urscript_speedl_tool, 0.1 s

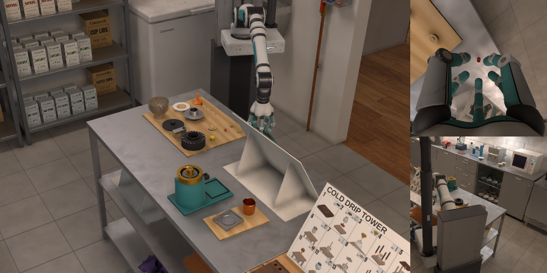R 270 1300 2089, 0 100 0, 55 0 -84, 47, tips 0 -38 147, 27 -9 147, 17 23 147, -17 23 147, -27 -9 147. Base. Camera 2146, 1 54 84, 100 -1 0

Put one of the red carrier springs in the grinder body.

speedl(in_tool([0.000, 0.000, 0.000, 0.00, 0.00, 0.00]), a=5)
rq_move(197)
set_thumb([0.000, 0.034, 0.000])
set_index([-0.015, -0.001, 0.002])
set_middle([0.000, 0.000, 0.000])
set_ring([0.010, -0.014, 0.002])
set_little([0.000, 0.000, 0.000])
set_base([0.000, 0.000, 0.00])
